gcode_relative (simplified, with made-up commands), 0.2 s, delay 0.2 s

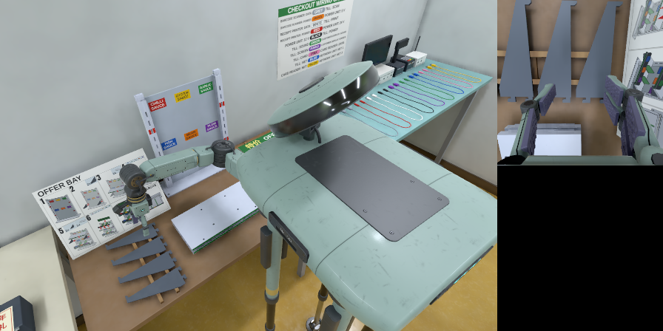R 553 445 100, -1 17 -99, 100 9 0, 72. Base. Camera -251 402 983, 65 -37 -66, -52 -85 -5

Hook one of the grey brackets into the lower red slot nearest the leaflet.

G91 G1 X13.8 Y16.7 Z-6.4
M100 (base) -0.5 0.1 0.0
